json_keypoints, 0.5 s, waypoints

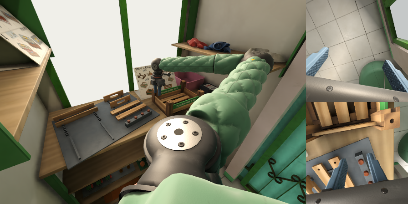R 306 -874 185, 0 -1 -100, -77 63 0, 40. L 456 466 51, 6 17 -98, 25 -96 -15, 110. Base. Head -72 34. Camera 81 -86 660, 26 -79 -56, -95 -31 0
{"right": {"points": [306.4, -873.2, 305.3, 329.4, -893.1, 185.4, 282.8, -855.1, 185.2]}, "left": {"points": [449.4, 446.3, 169.1, 472.5, 403.8, 41.4, 440.5, 528.4, 60.4]}, "base": [0.0, 0.0, 0.000], "head": [-1.252, 0.596]}

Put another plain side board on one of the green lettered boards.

{"right": {"points": [486.7, -783.9, 305.4, 510.9, -801.9, 185.4, 462.3, -766.6, 185.3]}, "left": {"points": [449.6, 446.2, 169.2, 472.7, 403.7, 41.6, 440.7, 528.3, 60.5]}}
